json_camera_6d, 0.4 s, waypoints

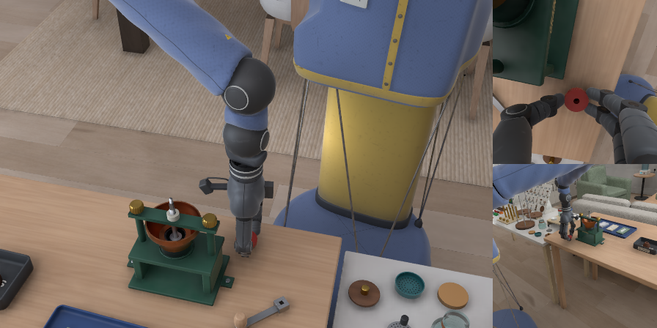R 1 146 1167, 1 74 67, 9 -67 74, 34, tips 0 -28 176, 15 29 177, -15 28 178. Camera 925, 0 -74 -67
{"arm": {"position": [0.001, 0.146, 1.167], "rotation": [-0.996, -0.057, 0.073, 0.092, -0.668, 0.738], "gripper": 0.034, "thumb": [0.000, -0.028, 0.176], "index": [0.015, 0.029, 0.177], "middle": [-0.015, 0.028, 0.178]}}

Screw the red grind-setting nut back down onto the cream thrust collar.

{"arm": {"position": [0.001, 0.124, 1.147], "rotation": [-0.996, -0.057, 0.073, 0.092, -0.669, 0.738], "gripper": 0.019, "thumb": [0.000, -0.016, 0.172], "index": [0.015, 0.018, 0.175], "middle": [-0.015, 0.018, 0.175]}}
